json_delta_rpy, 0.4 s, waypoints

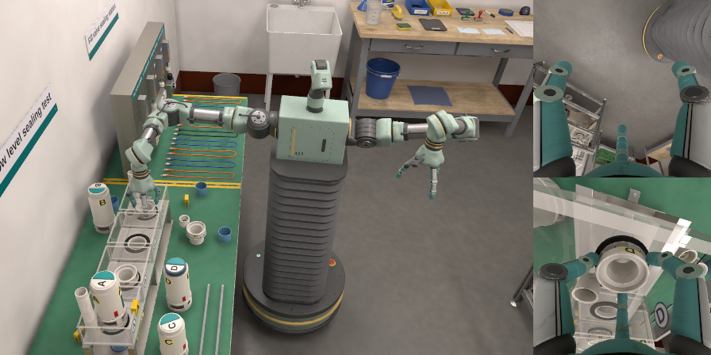R 333 -626 156, 7 2 -100, 18 98 3, 75, tips 0 -45 147, 40 23 146, -39 23 147. L 304 400 389, 0 0 -100, -26 -97 0, 142, tips 0 82 147, 71 -41 147, -71 -41 147. Base. Camera 1675 -80 1447, -78 -4 -63, -9 99 5

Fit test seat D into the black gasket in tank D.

{"right": {"position": {"x": 0.2, "y": 0.0, "z": 9.3}, "rotation": {"roll": 0.2, "pitch": 0.0, "yaw": 0.1}, "grip": 0.56, "thumb": {"thumb_x": 0.0, "thumb_y": -4.2, "thumb_z": -1.0}, "index": {"index_x": 1.7, "index_y": 0.9, "index_z": -0.2}, "middle": {"middle_x": -1.8, "middle_y": 0.9, "middle_z": -0.2}}, "left": {"position": {"x": -0.1, "y": -0.5, "z": 0.3}}, "base": {"forward": -0.1, "left": 0.0, "turn_left": 0.0}}
